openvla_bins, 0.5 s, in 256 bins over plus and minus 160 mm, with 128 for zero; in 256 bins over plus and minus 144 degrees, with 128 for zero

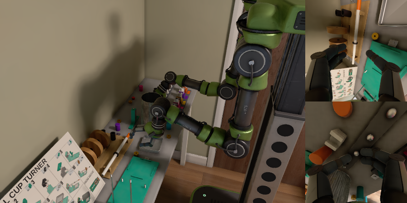R 29 59 1671, -10 87 49, 92 -11 38, 19, tips 0 -19 130, 12 17 131, -12 17 131. L -73 185 1254, -69 48 55, 66 72 20, 47, tips 0 33 145, 12 -31 147, -12 -31 147. Base. Camera 1751, 2 -85 -53

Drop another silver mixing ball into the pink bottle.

128 128 130 128 128 128 21 128 132 128 128 125 128 128 124 128 128 128 128 128 128 128 96 128 128 128 128 128 128 128 128 128 128 128 128
